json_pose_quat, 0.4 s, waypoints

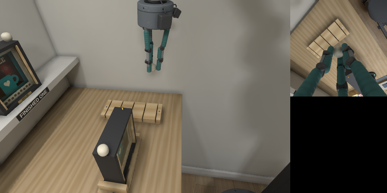R 470 -327 255, 6 0 -100, -98 20 -6, 24. Base. Camera 510 190 547, -1 -77 -64, -100 6 -5
{"arm": {"position": [0.470, -0.327, 0.255], "rotation": [0.024, -0.632, 0.774, -0.019], "gripper": 0.024}, "base": [0.000, 0.000, 0.000]}

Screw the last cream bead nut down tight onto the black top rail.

{"arm": {"position": [0.536, -0.251, 0.254], "rotation": [0.036, -0.836, 0.548, -0.008], "gripper": 0.016}}
